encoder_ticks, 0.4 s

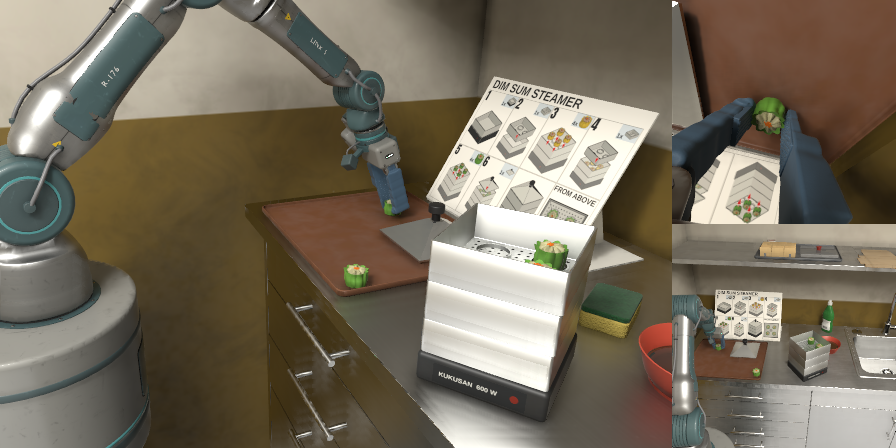R joints -8 36 92 -5 33 13, 701 81 26, 33 -1 -95, 2 100 0, 35. Torso joints 141. Camera 84 -932 446, 41 83 -37, 90 -43 2
1957,2459,3091,1986,2426,2197,35,141

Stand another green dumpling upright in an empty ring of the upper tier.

1957,2432,3075,1992,2469,2190,35,141
